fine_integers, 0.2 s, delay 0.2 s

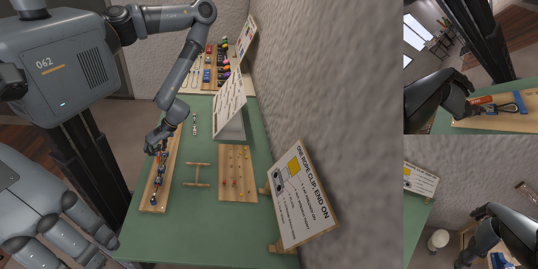R 477 -284 532, 0 0 -100, 100 0 0, 96, tips 17 -13 122, 29 106 123, 6 107 125, -18 107 121. L 240 129 161, 1 1 -100, 65 76 1, 29, tips 16 -24 124, 26 -70 124, 6 -70 125, -13 -41 66. Base. Camera 671 -299 794, -34 65 -68, 88 47 2
47712,-28384,53196,-22205,-22200,-1,9600,1684,-1270,12194,2906,10596,12350,560,10699,12461,-1797,10679,12108,23982,12912,16089,10785,29437,184,2928,1639,-2396,12398,2561,-6987,12442,560,-6961,12489,-1316,-4058,6551,0,0,0

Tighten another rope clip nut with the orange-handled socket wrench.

47688,-28293,53195,-22212,-22209,4,9600,1682,-1267,12195,2905,10594,12351,560,10697,12462,-1797,10676,12109,23876,12812,16037,2449,31272,42,2923,1639,-2416,12400,2590,-6965,12492,560,-6943,12487,-1335,-4064,6581,0,27,2
